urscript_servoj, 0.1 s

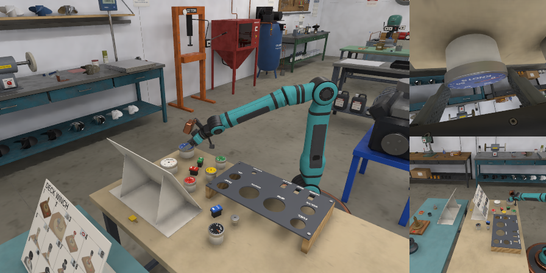R joints 49 -3 117 -34 21 42, 483 -556 908, 33 -68 -65, 90 44 0, 90. Base. Camera 1383 393 1603, -67 -60 -44, -66 75 -1
servoj([0.8583, -0.0598, 2.0471, -0.5896, 0.3614, 0.7273])
rq_move(46)
set_base([0.000, 0.000, 0.0000])

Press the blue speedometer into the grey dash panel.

servoj([0.8470, -0.1004, 2.0193, -0.4329, 0.3976, 0.5380])
rq_move(69)
set_base([0.000, 0.000, -0.0001])
